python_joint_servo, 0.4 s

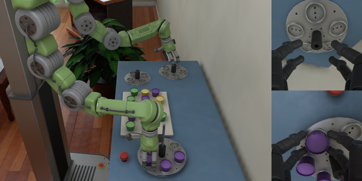R joints 15 -2 33 69 137 124 25, 484 -307 49, 0 0 -100, -10 99 0, 39, tips 19 -27 147, 18 28 146, -18 27 147, -18 -26 146. L joints 28 11 26 65 149 99 61, 571 460 91, 30 17 -94, -49 87 0, 54, tips 19 35 147, 18 -35 147, -18 -34 147, -18 34 147. Torso joints 812. Base. Camera 518 -1054 919, -9 81 -58, 99 12 0
right.servo_j([0.269, -0.043, 0.581, 1.205, 2.390, 2.163, 0.444])
right.gripper.move(0.039)
right.move_thumb(0.019, -0.027, 0.147)
right.move_index(0.018, 0.028, 0.146)
right.move_middle(-0.018, 0.027, 0.147)
right.move_ring(-0.018, -0.026, 0.146)
left.servo_j([0.487, 0.199, 0.448, 1.132, 2.606, 1.719, 1.064])
left.gripper.move(0.054)
left.move_thumb(0.019, 0.035, 0.147)
left.move_index(0.018, -0.035, 0.147)
left.move_middle(-0.018, -0.034, 0.147)
left.move_ring(-0.018, 0.034, 0.147)
torso.move(0.812)
base.move(0.000, 0.000, 0.000)

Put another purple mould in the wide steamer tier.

right.servo_j([0.269, -0.057, 0.616, 1.215, 2.359, 2.214, 0.413])
right.gripper.move(0.042)
right.move_thumb(0.018, -0.029, 0.147)
right.move_index(0.018, 0.029, 0.146)
right.move_middle(-0.018, 0.030, 0.147)
right.move_ring(-0.018, -0.028, 0.146)
left.gripper.move(0.053)
